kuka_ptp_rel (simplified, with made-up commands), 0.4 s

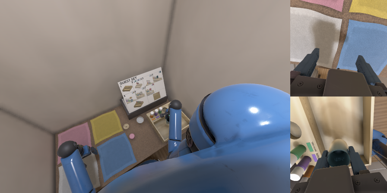R joints 37 -7 116 1 -109 53, 328 -396 133, 1 1 -100, -100 0 -1, 50. L joints 4 -8 119 0 -111 -4, 377 237 147, 0 0 -100, 1 -100 0, 94. Torso joints 810. Base. Camera 97 -37 911, 55 -31 -78, -49 -87 0

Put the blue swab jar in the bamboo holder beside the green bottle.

R: PTP_REL {A1 2.68, A2 10.97, A3 -12.59, A4 -0.03, A5 1.60, A6 -2.70}
R: GRIP(44.0)
L: PTP_REL {A1 0.08, A2 0.05, A3 -0.08, A4 0.02, A5 0.02, A6 -0.07}
